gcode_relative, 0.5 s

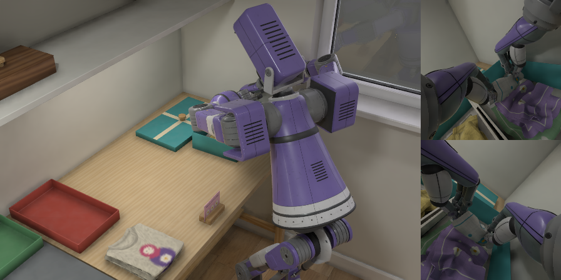R 655 -239 74, 10 5 -99, 88 47 11, 0, tips 16 39 124, 22 51 126, 4 47 126, -13 47 122. L 611 -160 76, 20 -23 -95, -98 -2 -20, 0, tips 14 -44 123, 22 -53 126, 4 -43 122, -13 -47 122. Base. Camera -1085 958 1281, 72 -42 -55, -50 -87 0

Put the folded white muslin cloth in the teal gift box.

T1 G91 G1 X-9.6 Y-5.4 Z-2.8 A-0.7 B0.5 C0.0 S0.0
T2 G91 G1 X-10.1 Y-5.9 Z-2.1 A-0.2 B0.9 C-0.2 S0.0
